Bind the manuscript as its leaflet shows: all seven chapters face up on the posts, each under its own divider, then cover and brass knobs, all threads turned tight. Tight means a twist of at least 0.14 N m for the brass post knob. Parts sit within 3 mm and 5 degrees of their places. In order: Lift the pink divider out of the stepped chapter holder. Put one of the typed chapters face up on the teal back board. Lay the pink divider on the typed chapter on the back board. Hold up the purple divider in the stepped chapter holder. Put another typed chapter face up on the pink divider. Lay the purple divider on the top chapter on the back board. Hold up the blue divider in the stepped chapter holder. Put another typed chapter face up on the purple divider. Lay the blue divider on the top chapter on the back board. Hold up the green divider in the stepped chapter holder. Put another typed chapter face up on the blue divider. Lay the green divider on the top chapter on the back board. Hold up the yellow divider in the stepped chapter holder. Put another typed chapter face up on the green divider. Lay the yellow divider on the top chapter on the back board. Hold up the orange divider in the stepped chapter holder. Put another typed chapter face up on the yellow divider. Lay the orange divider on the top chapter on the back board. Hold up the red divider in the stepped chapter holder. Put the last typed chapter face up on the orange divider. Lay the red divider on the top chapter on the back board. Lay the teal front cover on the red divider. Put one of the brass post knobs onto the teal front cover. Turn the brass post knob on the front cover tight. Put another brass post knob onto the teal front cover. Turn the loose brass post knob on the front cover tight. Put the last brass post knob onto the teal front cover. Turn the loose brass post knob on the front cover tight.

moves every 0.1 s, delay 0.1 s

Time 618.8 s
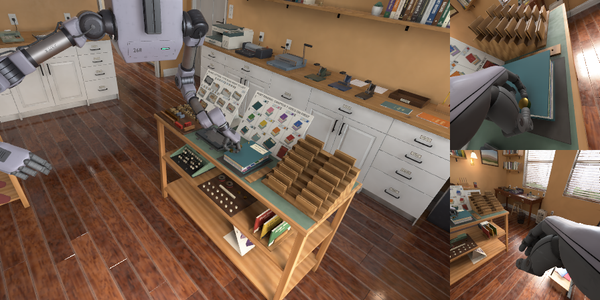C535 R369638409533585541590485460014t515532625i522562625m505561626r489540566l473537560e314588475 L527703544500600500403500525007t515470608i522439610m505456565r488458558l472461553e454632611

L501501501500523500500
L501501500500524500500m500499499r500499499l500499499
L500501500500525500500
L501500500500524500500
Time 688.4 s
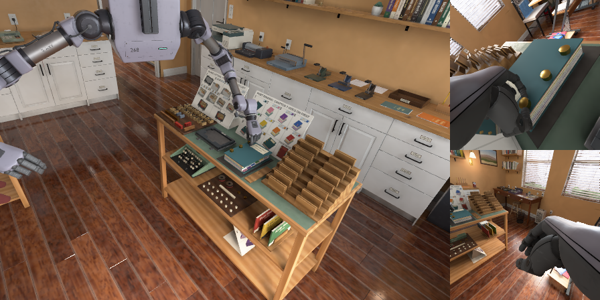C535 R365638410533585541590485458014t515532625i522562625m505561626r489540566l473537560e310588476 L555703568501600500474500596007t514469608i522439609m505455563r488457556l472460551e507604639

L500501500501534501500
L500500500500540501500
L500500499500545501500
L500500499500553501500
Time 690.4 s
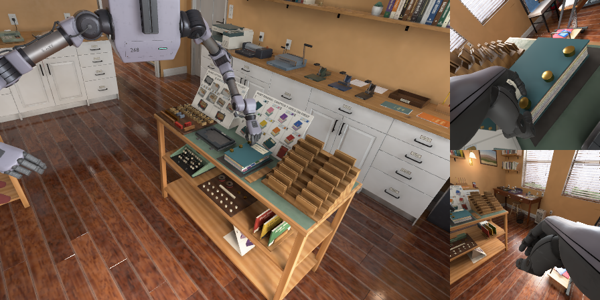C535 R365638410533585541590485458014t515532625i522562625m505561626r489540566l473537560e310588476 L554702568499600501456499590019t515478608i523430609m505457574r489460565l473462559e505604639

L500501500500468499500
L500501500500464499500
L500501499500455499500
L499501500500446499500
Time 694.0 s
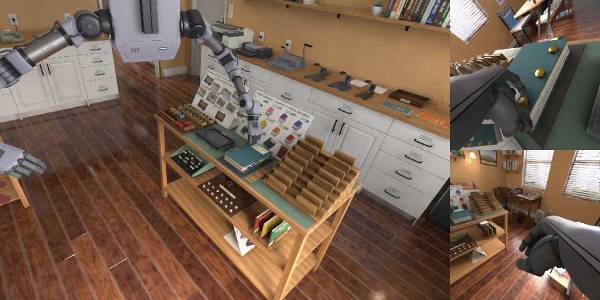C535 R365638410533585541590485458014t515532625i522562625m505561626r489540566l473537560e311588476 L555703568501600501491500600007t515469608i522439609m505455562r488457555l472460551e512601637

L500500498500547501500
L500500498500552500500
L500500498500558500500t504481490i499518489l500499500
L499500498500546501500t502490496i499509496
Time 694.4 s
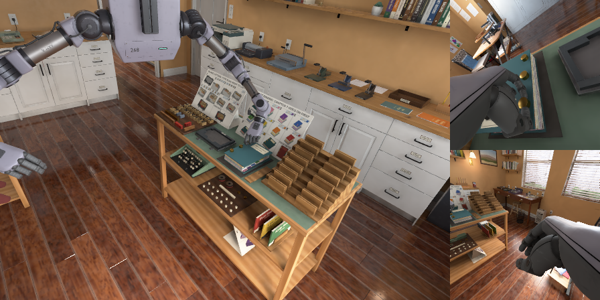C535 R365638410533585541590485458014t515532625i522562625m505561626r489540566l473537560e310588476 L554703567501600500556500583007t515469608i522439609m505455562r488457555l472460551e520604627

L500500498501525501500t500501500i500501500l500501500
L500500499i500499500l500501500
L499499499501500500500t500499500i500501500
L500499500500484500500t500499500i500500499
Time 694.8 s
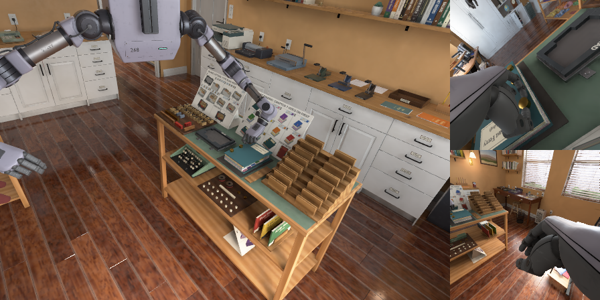C535 R365638410533585541590485458014t515532625i522562625m505561626r489540566l473537560e310588476 L554703567500600500580500561009t515471608i522438609m505455562r488457555l472461551e520611617

L500498500500460500500t500500499i500499500
L500498502500448500500t500503499i501495500
L500499502500447500500t500508501i501491500m500501504r500501504l500501503
L500500501500451500500t501507500m500501506r500501505l500501504
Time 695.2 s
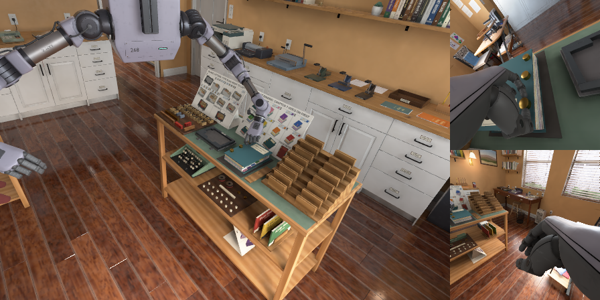C535 R365638410533585541590485458014t515532625i522562625m505561626r489540566l473537560e310588476 L555703568500600501536499593013t515473608i523435609m505455563r488457555l472461551e520604628

L499500500499459500500t500503500i500496500m500499507r500501505l500502505
L499500500499464499500t501500500i500500501m500500506r500501506l500501505
L500500500499468499500m500500505r500501505
L499499499499469499500t500499500m500501504r500501504l500500503
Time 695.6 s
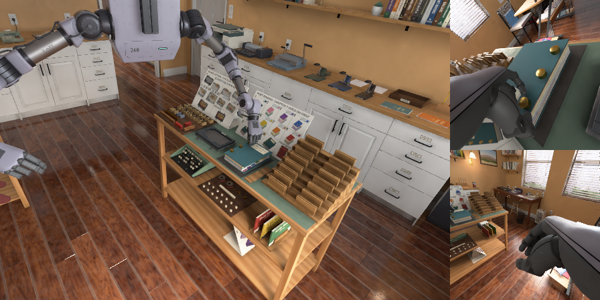C535 R365638410533585541590485458014t515532625i522562625m505561626r489540566l473537560e310588476 L555703568499600502480498598020t515478608i523430610m505456571r489459563l473463558e512601637

L500500500499468499500
L499501500499468499500
L499501500500467499500
L499500500500464499500
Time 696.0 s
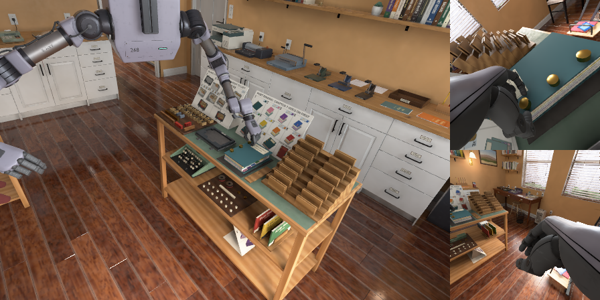C535 R365638410533585541590485458014t515532625i522562625m505561626r489540566l473537560e310588476 L554702568499600500438499579019t515477608i523430610m505457574r489460566l473463560e499608639

L500501500500456499500
L500501500500448499500
L500500500500443499500
L500500500501439499500t500499500i500502500
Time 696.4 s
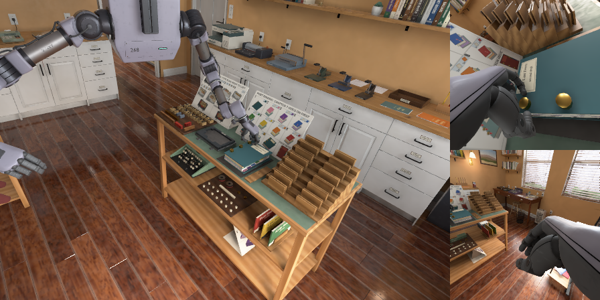C535 R365638410533585541590485458014t515532625i522562625m505561626r489540566l473537560e310588476 L554702568499600500403499525019t515477608i523430610m505457574r489460566l473463560e487617635

L499501500501438500500i500502499
L498501499501440500500t501493498i500507497m500500498r500500499l500500498
L499501499501446500500t500498500i500501500m500499500r500500501l500500499
L499502499502455500500t501497499i500504499m500500499r500500499
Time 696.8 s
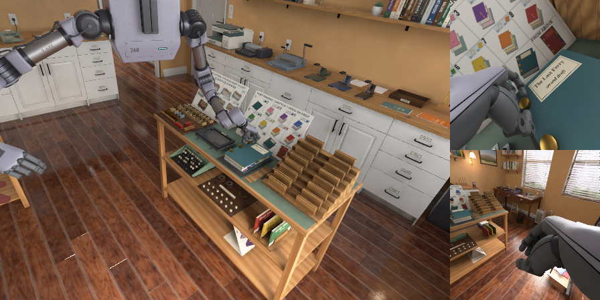C535 R365638410533585541590485458014t515532625i522562625m505561626r489540566l473537560e310588476 L554703568500600498419499442013t516474607i523435608m505457573r489460565l473463559e481630616

L499501500502467501500t500502501i500498501m500500501r500500501l500500501
L499500500501478501500i500500501
L500500501501488501500t500498501i500503501
L500501500501495501500t500496501
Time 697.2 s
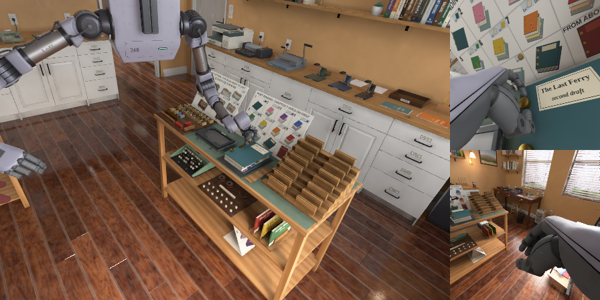C535 R365638410533585541590485458014t515532625i522562625m505561626r489540566l473537560e310588476 L554703568501600499451500413014t516474608i523434609m505457574r489460566l473463559e485634604

Lt500495500i500505500
Lt500496500i500502500
Lt500502500i500501500
Lt500494497i499508496m500500499r500500498l500500499
L500500500500504500500t502486493i499515491m500500497r500500497l500500497
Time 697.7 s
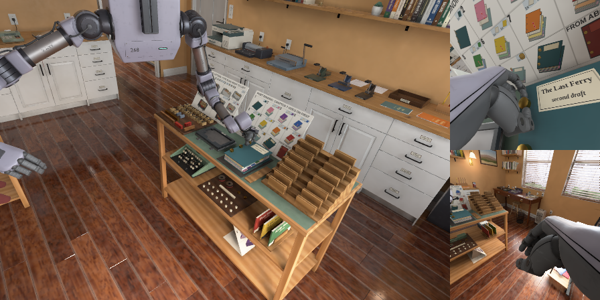C535 R365638410533585541590485458014t515532625i522562625m505561626r489540566l473537560e310588476 L554703568500600500453500412009t516471608i522438610m505457574r489460566l473463559e486634603

L500500500500524500500t503479490i499520487r500500497
L500500500500547500500m500500497r500500497l500500497
L500500501499560500500t502479490i498521487m500500497r500500497l500500498
L501500499499560500500m500500497r500500497l500500498
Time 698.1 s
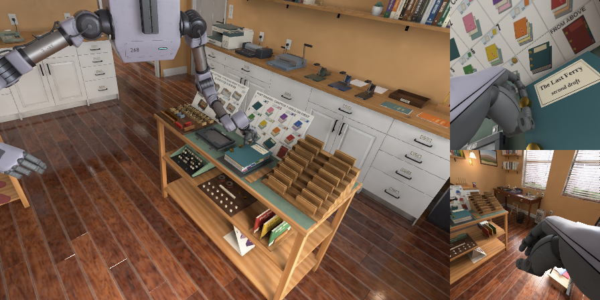C535 R365638410533585541590485458014t515532625i522562625m505561626r489540566l473537560e310588476 L554703569499600501427500432007t517469608i522439609m505456571r489460563l473463556e482633610

L501500498500497500500m500500497r500500497l500500498
Lt502481490i498519488m500500497r500499497l500499498
Lt505485492i499515490m500500497r500499497l500499498
Lt505487495i499514491m500500497l500499498
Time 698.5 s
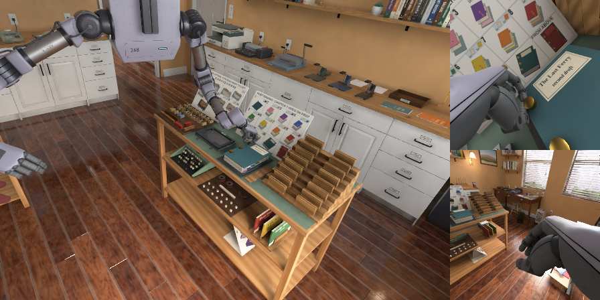C535 R365638410533585541590485458014t515532625i522562625m505561626r489540566l473537560e310588476 L554704568499600501414500449000t513458604i521450606m505456567r489460559l473462554e481631615

L501497502500500500500t506486493i499515489r500499498
Lt506485492i499515489m500499498l500499499
L501498500t506488494i499514490r500499499l500499499
Lt505492497i499511493m500499498r500499499l500499499
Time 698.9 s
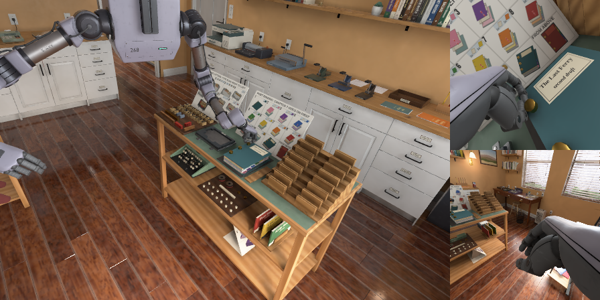C535 R365638410533585541590485458014t515532625i522562625m505561626r489540566l473537560e310588476 L554704569500600501414500448000t512454604i521453607m505456564r488458556l473461552e481631615

Lt505496499i500508495m500499498r500499499l500499499
Lt504499500i500503496m500500501r500500501l500500501
Lt504510503i501490500m500501506r500501505l500501504
Lt503519503i502481501m500502510r500501507l501503506
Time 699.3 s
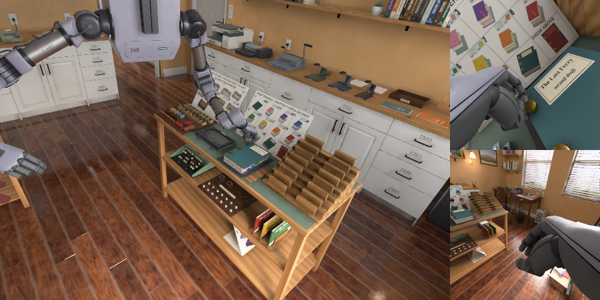C535 R365638410533585541590485458014t515532625i522562625m505561626r489540566l473537560e310588476 L554703569500600501414500448000t512454605i521454608m505455562r488457555l472460551e481631615

Lt503519502i502478502m500500508r500500507l501502506
Lt502517502i502479502m500500506r500501505l500501505
Lt503514501i501486500r500502504
Lt503510501
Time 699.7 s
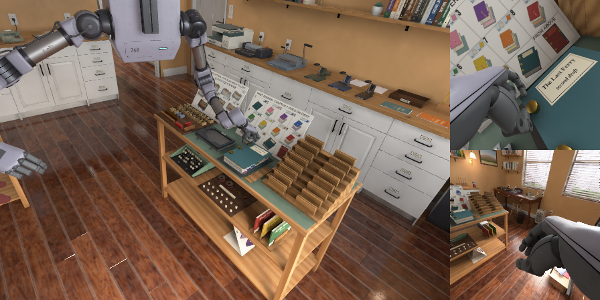C535 R365638410533585541590485458014t515532625i522562625m505561626r489540566l473537560e311588476 L554703569500600501414500448014t513473608i523432609m505456572r489458564l473463558e481631615

Li501493500m500500501
L500495501t501493499i500505499m500500499r500500499l500500499
L499487501t501483496i499516496m500500497r500500497l500500498
L499481501500495500500t501476492i498523492l500500497
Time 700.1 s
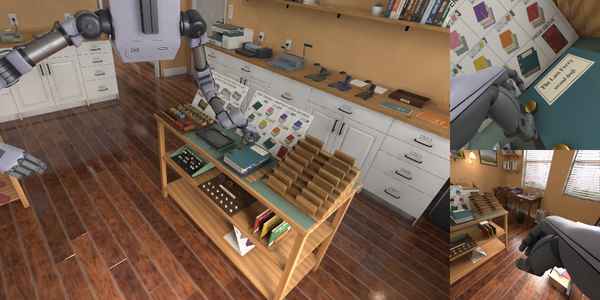C535 R365638410533585541590485458014t515532625i522562625m505561626r489540566l473537560e310588476 L554702569500600501415500448026t516481608i524424609m505456574r489460566l473463559e481631615

L500479500500488500500t502480492m500500497r500500497
L499479500500477500500t499508500i501491505m500500503r500500503l500500502
L497482501499467500500t498518503
L496487500499468500500t498519503
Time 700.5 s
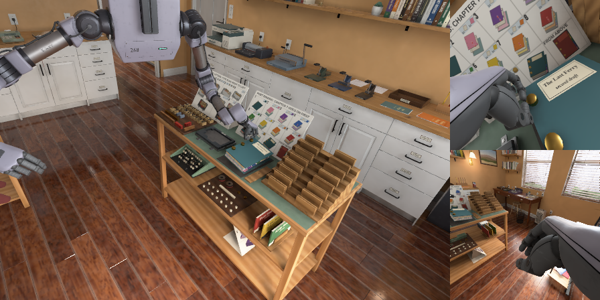C535 R365638410533585541590485458014t515532625i522562625m505561626r489540566l473537560e310588476 L553695569499600501425500434000t517464606i522443604m505456571r489460563l473463557e483630615

L498491498500476499500t499513501
L499495498500487500500
Lt501500500
Lt501494499
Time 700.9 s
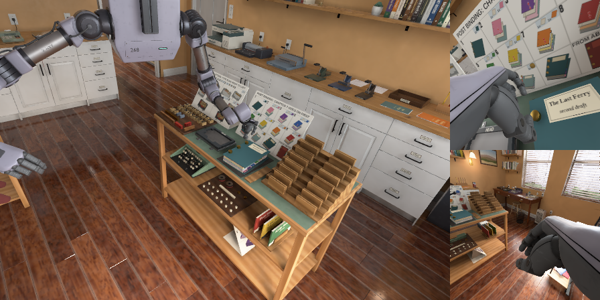C535 R365638410533585541590485458014t515532625i522562625m505561626r489540566l473537560e310588476 L552691569500600500452500412026t515484609i523430610m505456574r489460566l473463559e487632609

Lt501493499
hold
Lt500498500
L500502499i500501500
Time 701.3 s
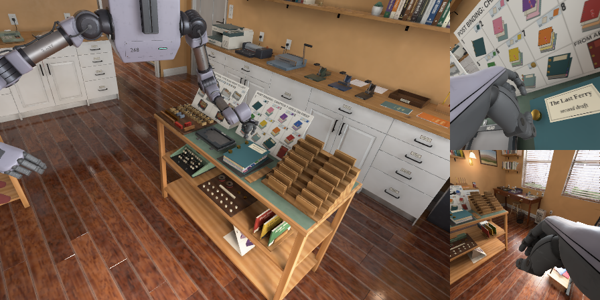C535 R365638410533585541590485458014t515532625i522562625m505561626r489540566l473537560e310588476 L552691569500600500453500412020t516478608i523430610m505456574r489460566l473463559e487632609

L498509497t500501500
L496516496t500497499i499505498m500500498r500500498l500500499
L495521496t500499500i500501500m500501500r500500499l500500501
L496522497t500497499i500502499m500500499l500499500
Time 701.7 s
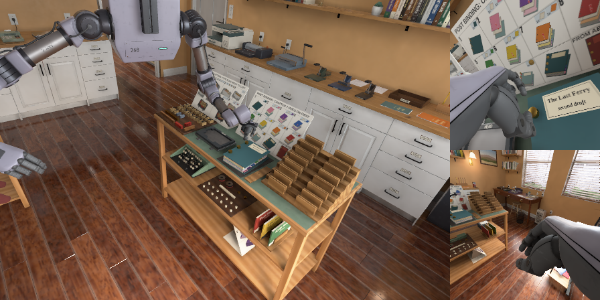C535 R365638410533585541590485458014t515532625i522562625m505561626r489540566l473537560e310588476 L551695568500600500453499412018t516477608i523432609m505456574r489460566l473463559e486633607

L498519498t500500501i500498501m500500501r500500501l500500501
L499514499500499499500
L500507500
L500502500500500500500t500498500i500502500
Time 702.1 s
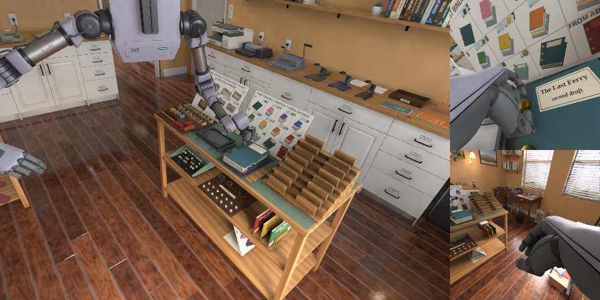C535 R365638410533585541590485458014t515532625i522562625m505561626r489540566l473537560e310588476 L550702567500600500453500412016t516475608i523433609m505457574r489460566l473462560e483635603

Lt500495500i500505500
hold
Li500504500
Lt500503500i500504500
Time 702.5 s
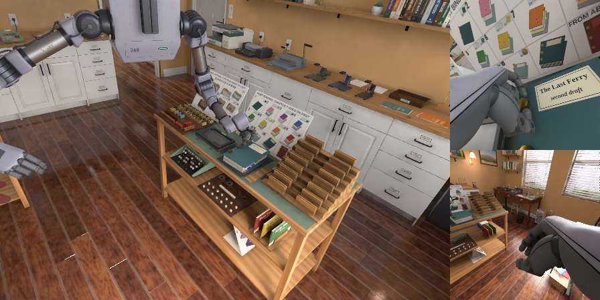C535 R365638410533585541590485458014t515532625i522562625m505561626r489540566l473537560e310588476 L550703567500600500453500412011t516472608i522436609m505457574r489460566l473463560e483635603

Li500504500
Li500504500
Lt500495499i500504498l500500499
Lt501486496i499510494m500500497r500500497l500500497
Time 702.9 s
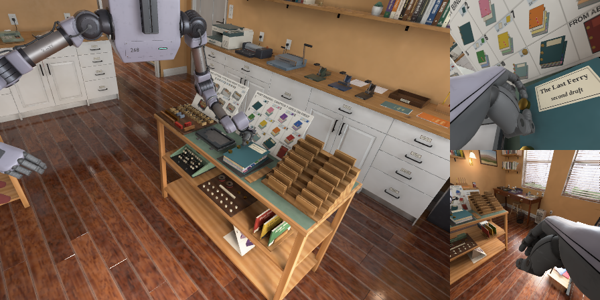C535 R365638410533585541590485458014t515532625i522562625m505561626r489540566l473537560e310588476 L550703568500600500453500412011t516474608i522440609m505457574r489460566l473463560e483635603

Lt503479491i499517489
Lt503480491i499518488m500500497r500500497l500500497
Lt503479490i498520487m500500497r500500497l500500498
Lm500500497r500500497l500500498
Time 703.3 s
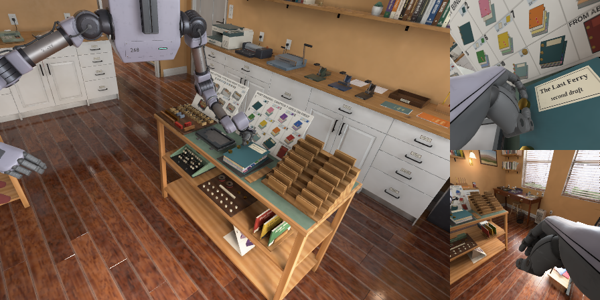C535 R365638410533585541590485458014t515532625i522562625m505561626r489540566l473537560e310588476 L550703567500600500453500412007t515470608i522440609m505457571r489460563l473462557e483635603

Lm500500497r500500497l500500498
Lm500500497r500499497l500500498
L500500500500501500500
L500500500500505500500m500500497r500499498l500499498
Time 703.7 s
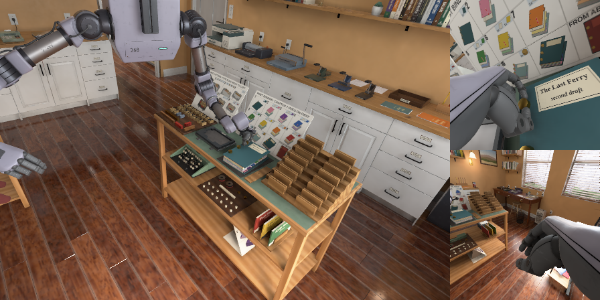C535 R365638410533585541590485458014t515532625i522562625m505561626r489540566l473537560e310588476 L550703567500600500453500412007t515470608i522440609m505456568r489460560l473462554e483635602

L500500500500508500500
L500500500500510500500m500499497r500499498
L500500500500509500500l500499499
L500500500500510500500
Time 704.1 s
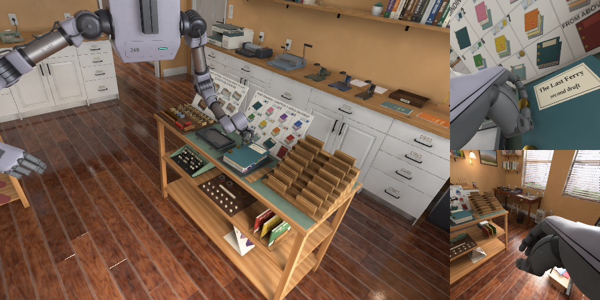C535 R365638410533585541590485458014t515532625i522562625m505561626r489540566l473537560e310588476 L550703567500600500445501416007t515470608i522440609m505456564r488459557l473462552e482635604

L500500500499510500500
L500500500499510500500
L500500500500508500500r500499500l500499499
hold
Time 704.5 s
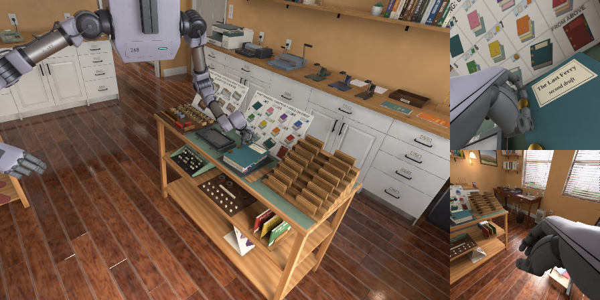C535 R365638410533585541590485458014t515532625i522562625m505561626r489540566l473537560e310588476 L550703567501600500434500425007t515470608i522440610m505455563r488458556l472461552e480634607

hold
L500501500499510501500
L500501500499520501500
L500500500500524500500
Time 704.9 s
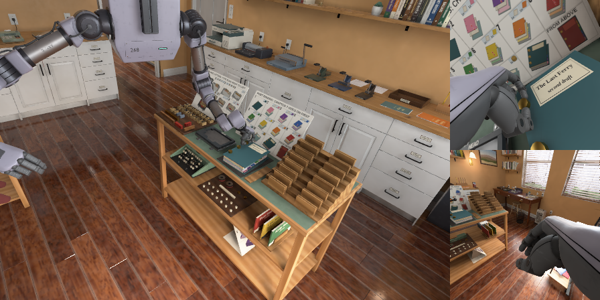C535 R365638410533585541590485458014t515532625i522562625m505561626r489540566l473537560e310588476 L550703567500600500428500431007t515470608i522440609m505455563r488457556l472460551e479633609

L500500500500524500500
L500500500500525500500
L500500500499525500500
L500500500499524500500
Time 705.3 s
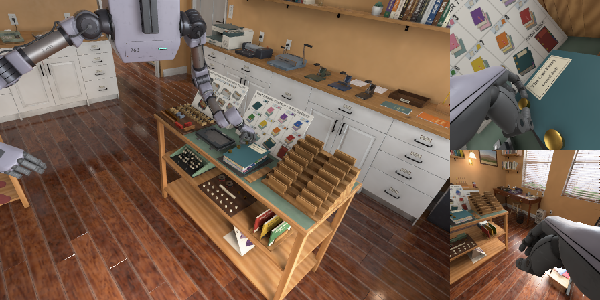C535 R365638410533585541590485458014t515532625i522562625m505561626r489540566l473537560e310588476 L550703567500600501408501460007t515470608i522440610m505455563r488457556l472460551e477630618

L500500500500524501500
L500500500500524501500
L501500500500524500500
L501500500499523500500
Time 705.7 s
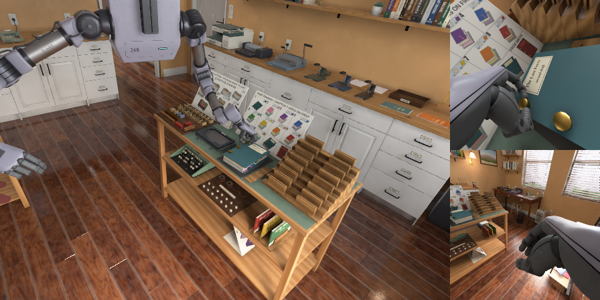C535 R365638410533585541590485458014t515532625i522562625m505561626r489540566l473537560e310588476 L550703567500600500400500494007t515470608i522440610m505455563r488457556l472460551e478625626

L500500500499524501500
L500500500500524501500
L500500499500524500500
L500500499500524500500
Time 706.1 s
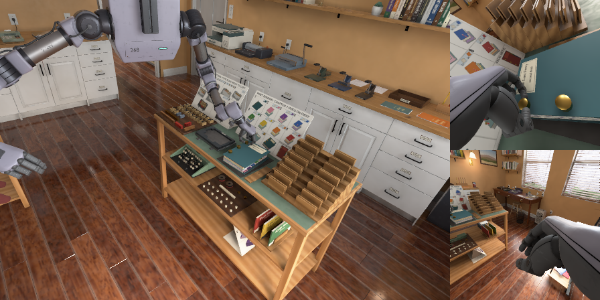C535 R365638410533585541590485458014t515532625i522562625m505561626r489540566l473537560e310588476 L550703567500600500403500525007t515470608i522441610m505455563r488457556l472460551e482620633

L501500500500524500500
L501500500500524501500
L500500499500524501500
L500500499500524500500
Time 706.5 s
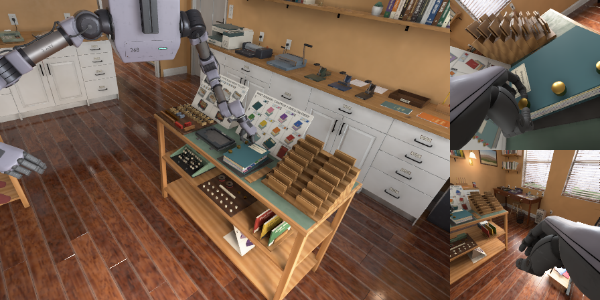C535 R365638410533585541590485458014t515532625i522562625m505561626r489540566l473537560e310588476 L550703567500600500420500559007t515470608i522441610m505455563r488457556l472460551e488614637

L500500499500523500500
L500500499500524501500
L500500499500524501500
L500500500500524500500
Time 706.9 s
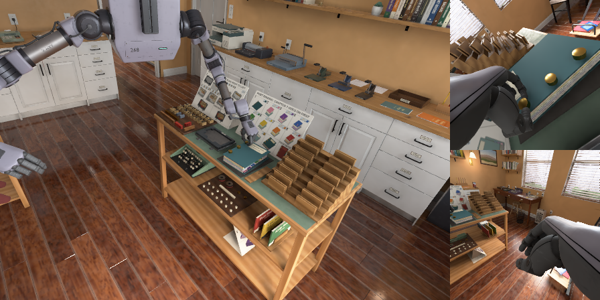C535 R365638410533585541590485458014t515532625i522562625m505561626r489540566l473537560e310588476 L550703567501600500441501581007t515470608i522441610m505455563r488457556l472460551e495610640

L500500500501524500500
L500501499501524501500
L500501499501524501500
L500500500501525501500
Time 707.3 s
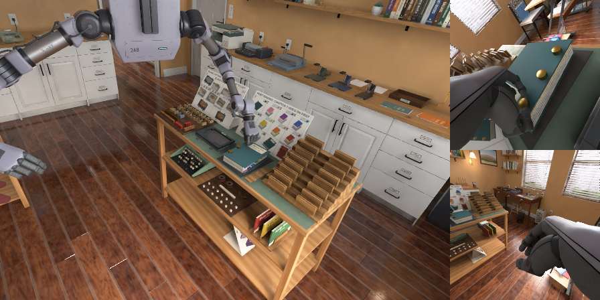C535 R365638410533585541590485458014t515532625i522562625m505561626r489540566l473537560e311588476 L550703566501600500476501597007t515470608i522441609m505455563r488457556l472460551e506604639

L500500500501525501500
L500500499500525501500
L499500499500525501500
L499500499501524501500
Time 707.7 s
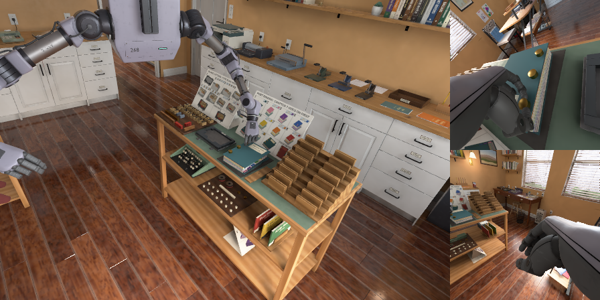C535 R365638410533585541590485458014t515532625i522562625m505561626r489540566l473537560e311588476 L550703566501600500507500600007t516470608i522441609m505455563r488457556l472460551e515600635

L499500499501524501500
L499500500501524501500
L499500500500525501500
L499500499501524500500
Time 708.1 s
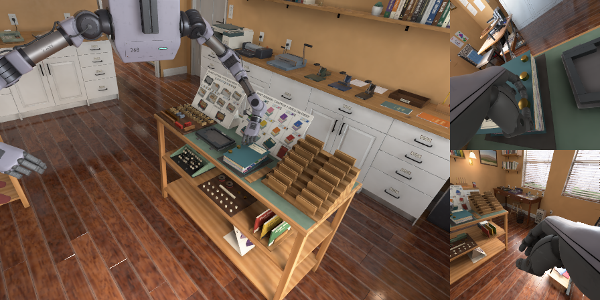C535 R365638410533585541590485458014t515532625i522562625m505561626r489540566l473537560e310588476 L550703566500600500544500590007t516470608i522441610m505455563r488457556l472460551e518603630

L499500499501524500500
L499500499501522500500
L499500500501520501500t503484493i499516490
L499500500501513501500t501494498i500506497
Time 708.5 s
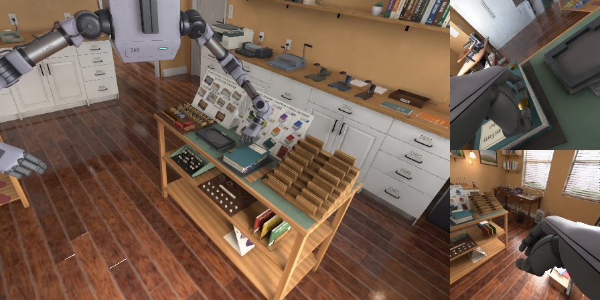C535 R365638410533585541590485458014t515532625i522562625m505561626r489540566l473537560e310588476 L550703566500600499569500572007t516470608i522441610m505455563r488457556l472460551e519609623

Lt500501500i500499500
L500500500
L501499500501495500500t499500500i500501500
L501499500500475499500i500501500
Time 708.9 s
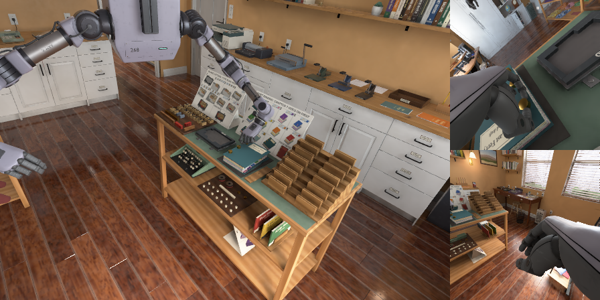C535 R365638410533585541590485458014t515532625i522562625m505561626r489540566l473537560e310588476 L550703566499600500579501561010t516472609i522439610m505455563r488457556l472460551e519611620

L501499501500454499500t499502500i500498500
L501499502500448500500t500505500i501493499m500500502r500501501l500501501
L501500501500452500500t500508501i501489499m500501506r500501505l500501504
L501500500500455500500t500504500i501490499r500501505l501502506
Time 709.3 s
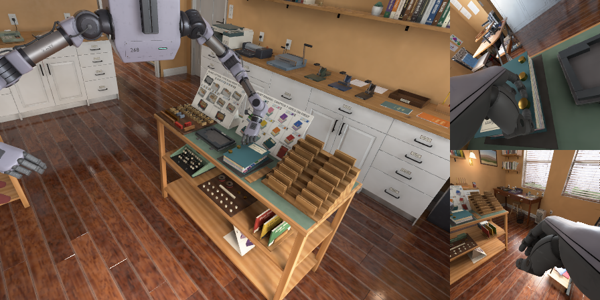C535 R365638410533585541590485458014t515532625i522562625m505561626r489540566l473537560e310588476 L550703567500600501538499592013t515474609i522436610m505456563r488457556l472460551e518602631

L499500500499461500500t500500499i500496500m500500506r500501505l501502506
L499500500498465499500i500501500m500500506r500501505l500501504
L499500500499468499500r500501504l500500503
L498500500500468499500r500501503
